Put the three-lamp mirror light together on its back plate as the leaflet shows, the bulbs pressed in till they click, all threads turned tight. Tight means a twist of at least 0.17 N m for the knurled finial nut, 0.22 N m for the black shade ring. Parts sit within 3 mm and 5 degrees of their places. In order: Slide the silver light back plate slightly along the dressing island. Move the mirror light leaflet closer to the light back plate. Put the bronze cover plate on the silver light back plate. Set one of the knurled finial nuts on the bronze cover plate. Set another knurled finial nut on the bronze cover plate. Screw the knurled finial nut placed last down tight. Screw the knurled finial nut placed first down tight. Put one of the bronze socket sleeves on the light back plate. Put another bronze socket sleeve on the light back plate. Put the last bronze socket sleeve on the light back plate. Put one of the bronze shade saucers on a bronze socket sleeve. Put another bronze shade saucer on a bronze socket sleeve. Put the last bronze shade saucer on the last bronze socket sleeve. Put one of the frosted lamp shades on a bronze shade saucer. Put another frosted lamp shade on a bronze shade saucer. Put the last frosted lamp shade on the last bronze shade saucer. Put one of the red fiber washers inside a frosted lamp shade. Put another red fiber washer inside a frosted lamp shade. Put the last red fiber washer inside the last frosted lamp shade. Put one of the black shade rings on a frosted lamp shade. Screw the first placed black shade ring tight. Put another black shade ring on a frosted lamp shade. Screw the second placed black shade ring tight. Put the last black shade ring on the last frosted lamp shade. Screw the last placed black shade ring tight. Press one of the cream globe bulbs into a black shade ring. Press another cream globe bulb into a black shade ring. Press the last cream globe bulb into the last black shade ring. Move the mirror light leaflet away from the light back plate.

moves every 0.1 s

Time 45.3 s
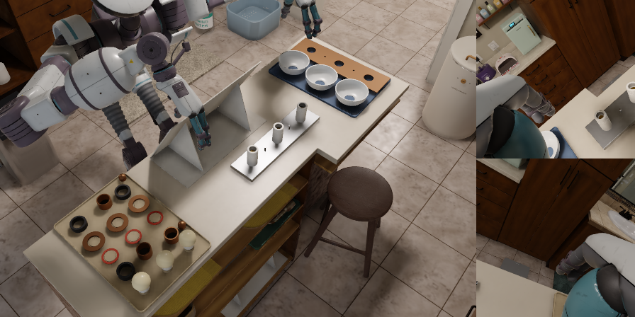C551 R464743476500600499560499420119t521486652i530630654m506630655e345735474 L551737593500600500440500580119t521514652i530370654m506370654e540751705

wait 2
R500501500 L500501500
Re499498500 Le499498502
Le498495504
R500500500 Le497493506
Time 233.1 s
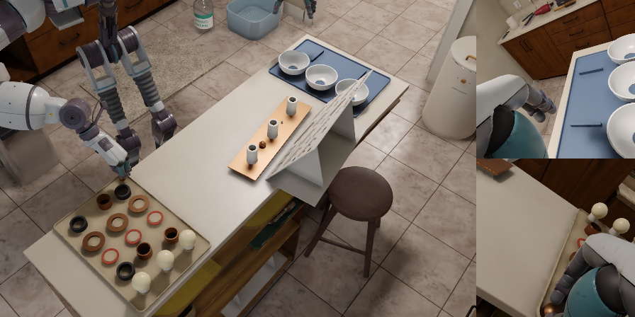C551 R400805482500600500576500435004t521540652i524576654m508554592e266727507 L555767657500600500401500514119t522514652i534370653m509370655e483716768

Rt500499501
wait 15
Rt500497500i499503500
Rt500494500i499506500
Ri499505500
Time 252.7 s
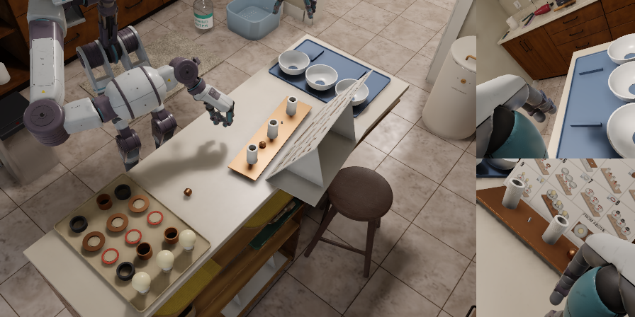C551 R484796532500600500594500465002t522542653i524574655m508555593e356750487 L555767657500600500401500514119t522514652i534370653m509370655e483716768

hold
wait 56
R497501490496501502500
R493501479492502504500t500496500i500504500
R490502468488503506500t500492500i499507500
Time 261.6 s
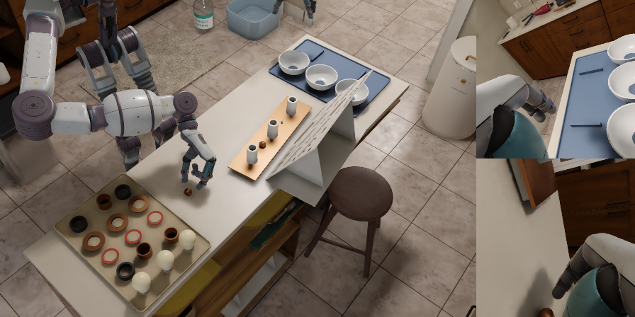C551 R461805472465571439587500450018t521531653i523585655m508555593e351738483 L554767657500600500401500514119t522514652i534370653m509370655e483716768

R495511492
R496510492
R496509492e495500500
R497506495e496498500
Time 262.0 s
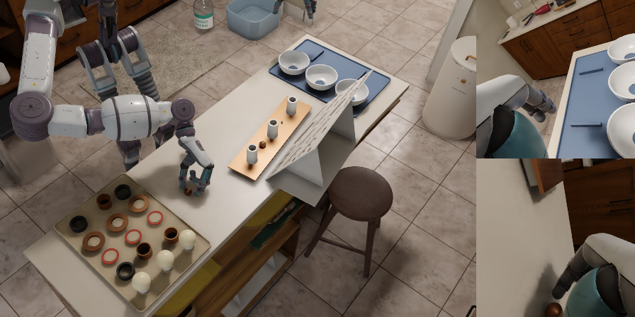C551 R459809469464571439587501450018t521531653i523585655m508555593e349739483 L555767657500600500401500514119t522514652i534370653m509370655e483716768

R499502498
hold
hold
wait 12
Rt500503500i500498500
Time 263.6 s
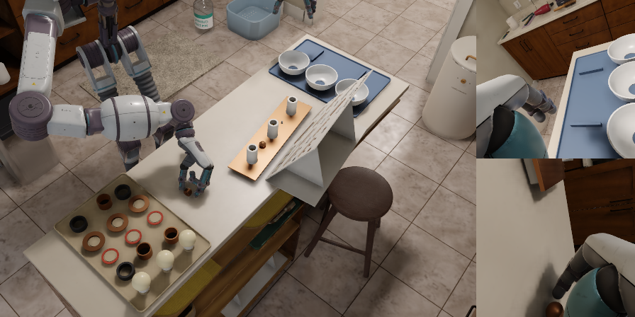C551 R459809469465571439587500450018t521531653i523585655m508555593e348739483 L555767657500600500401500514119t522514652i534370653m509370655e483716768

R499500500t500507500i500494500
Rt500510500i501491500
Rt500505500i501494500
Rt500500499i500498500
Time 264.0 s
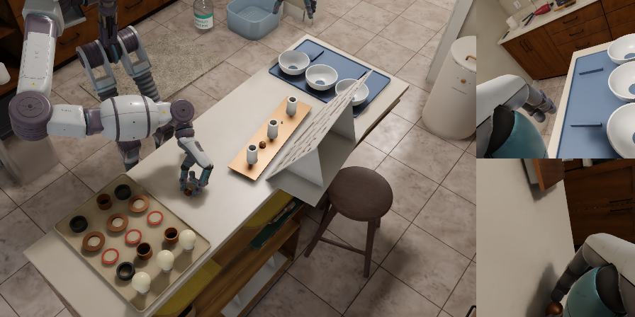C551 R459809469465571439587500450009t521537654i523579656m508555593e348739483 L555767657500600500401500514119t522514652i534370653m509370655e483716768

Rt501505498i501494498m500500499
Rt501511497i501489497m500499496
Rt501515496i502486495
Ri502487496m500500496
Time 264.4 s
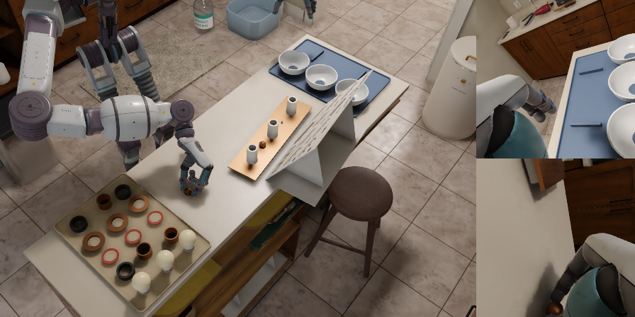C551 R459809469465571439587500450007t522538653i523578655m508554590e348739483 L555767657500600500401500514119t522514652i534370653m509370655e483716768

Ri502487496m500500496
Rm500500496
Rm500500496
hold
Rm500500496
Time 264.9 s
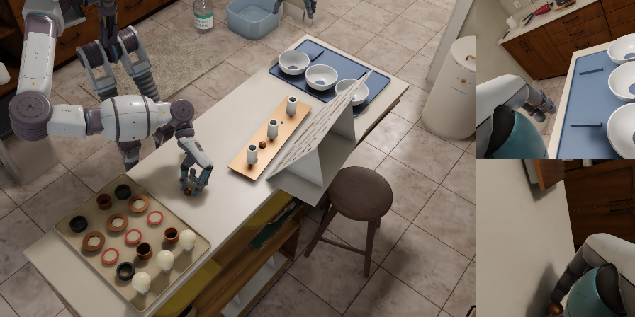C551 R459809469465571439587500450007t521538653i524577654m509554584e348739483 L555767657500600500401500514119t522514652i534370653m509370655e483716768

hold
Rm500500496
hold
Rm500501498
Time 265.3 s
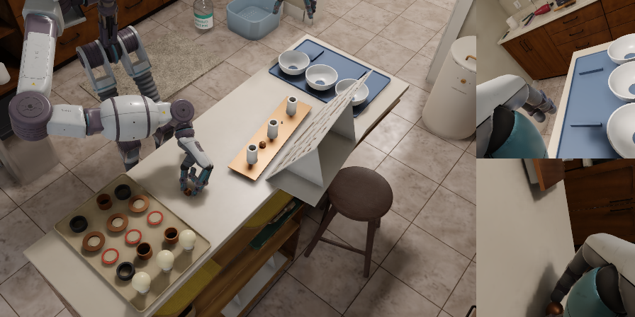C551 R459809469465571439587500450007t521538653i523577654m509555579e348739483 L555767657500600500401500514119t522514652i534370653m509370655e483716768

hold
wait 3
R501490502
R503481504
R504474506
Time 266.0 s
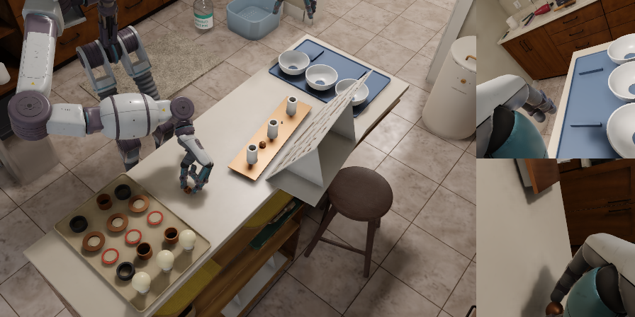C551 R459805469465571439587500450008t521538653i523577654m509555579e348737483 L555767657500600500401500514119t522514652i534370653m509370655e483716768

R503475506e503488497
R503476505e503487497
R503479505e503489498
R502487503500500500500
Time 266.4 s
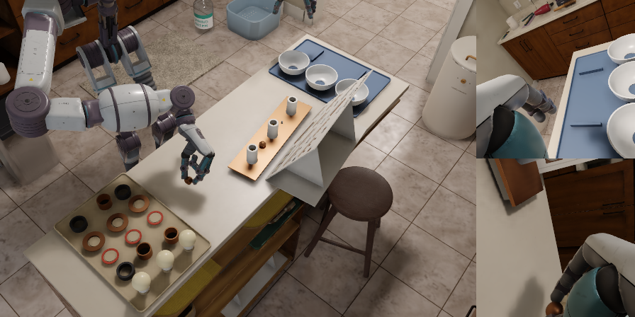C551 R461796472465571439587500451008t521538653i523577654m509555579e349733482 L555767657500600500401500514119t522514652i534370653m509370655e483716768

hold
hold
hold
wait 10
Rt502514496
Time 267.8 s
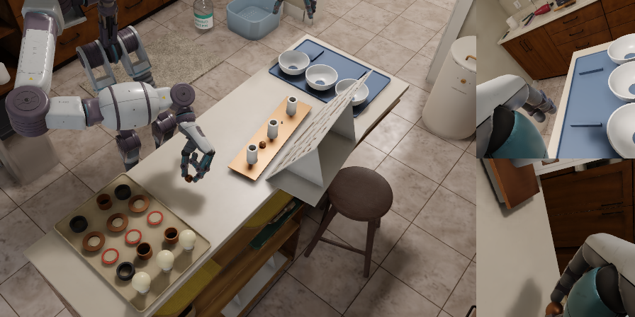C551 R461794472465571439587500451008t521538653i523577654m509555579e349732482 L555767657500600500401500514119t522514652i534370653m509370655e483716768

hold
hold
hold
hold
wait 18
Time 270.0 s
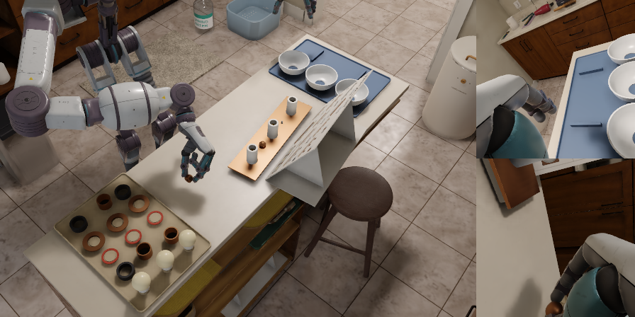C551 R461794472465571439587500451007t522538653i523577655m509555579e349732482 L555767657500600500401500514119t522514652i534370653m509370655e483716768

R500500499506500496500
R499501498513500492500
R498501496517500490500
R497502496518500490500
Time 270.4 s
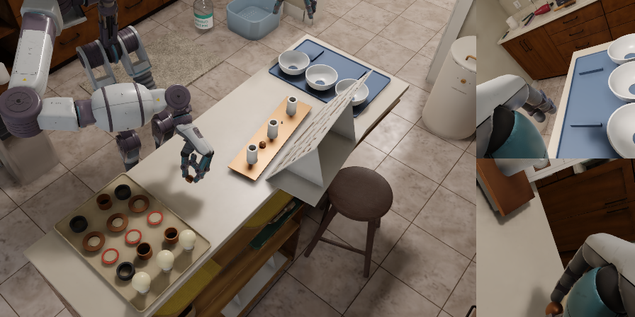C551 R461795472472582450587500451007t522538653i523577655m509555579e343733482 L555767657500600500401500514119t522514652i534370653m509370655e483716768

R498501496518500490500e472500500
R499501496518500490500e472500500
R499502497518500490500e473501501
R498503497518500489500
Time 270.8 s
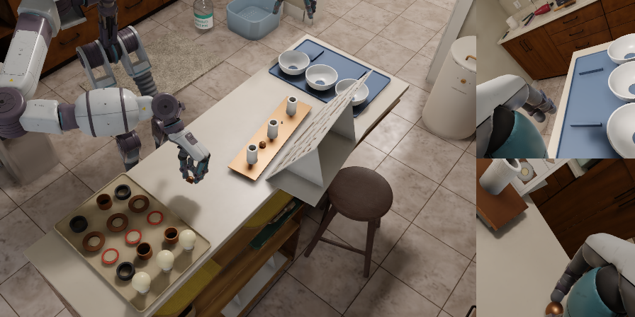C551 R461797472484594472587500451007t522538653i523577655m509555579e332734482 L555767657500600500401500514119t522514652i534370653m509370655e483716768

R498503496518500489500
R497504495519500490500
R498503495519500490500
R498504496518500489500
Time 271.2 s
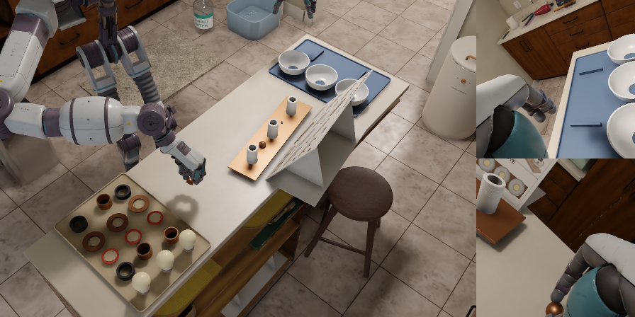C551 R460798471496600493587501451007t522538653i523577655m509555579e323736483 L554767657500600500401500514119t522514652i534370653m509370655e483716768

R498504496518500489500
R498505496518500490500
R498504496518500490500e486506504
R498506496518501490500e488506504
